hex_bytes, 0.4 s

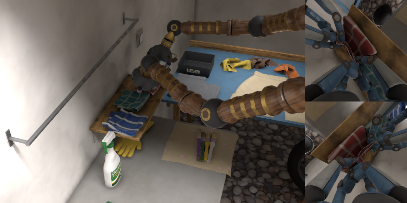R -30 1058 1666, -47 80 -36, -88 -38 30, 0, tips 0 -4 174, -26 0 109, 0 15 179, 16 0 140. L -62 1058 1578, -14 80 58, 88 37 -30, 0, tips 0 7 176, -27 0 110, 1 -12 178, 15 0 140. Base. Camera 2206, -1 59 81, 100 1 0

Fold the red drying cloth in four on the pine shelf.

7FD803805800800800FFF8008008008008008008008008008008008007FF80180D800800800F7780087883880080080080871F861800800800800800800
